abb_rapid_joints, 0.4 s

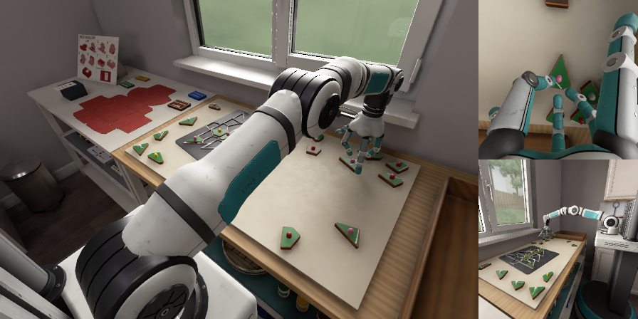R joints 6 67 41 3 75 45, 783 -59 71, -5 6 -100, 62 -78 -8, 25, tips 0 -20 146, 109 -35 133, 12 17 146, -12 16 146, -112 -36 130. Torso joints 624. Base. Camera 44 -211 613, 56 53 -63, 64 -76 -7
MoveAbsJ [5.8,66.9,41.3,3.3,74.6,45.1], vmax, fine, tool0;
g_MoveTo 24.7;
Set_thumb [0.0,-20.2,146.4];
Set_index [108.7,-35.3,132.9];
Set_middle [12.2,16.5,146.2];
Set_ring [-12.1,16.3,146.3];
Set_little [-112.0,-36.4,130.0];
Set_torso [623.7];
Set_base [0.0,0.0,0.0];

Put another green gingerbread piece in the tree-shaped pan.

MoveAbsJ [5.7,66.7,41.9,3.3,74.3,45.1], vmax, fine, tool0;
g_MoveTo 24.9;
Set_thumb [0.0,-20.3,146.4];
Set_index [112.5,-36.5,129.1];
Set_middle [12.4,16.5,146.3];
Set_ring [-12.3,16.3,146.3];
Set_little [-113.4,-36.4,128.5];
Set_base [-0.1,0.1,0.0];
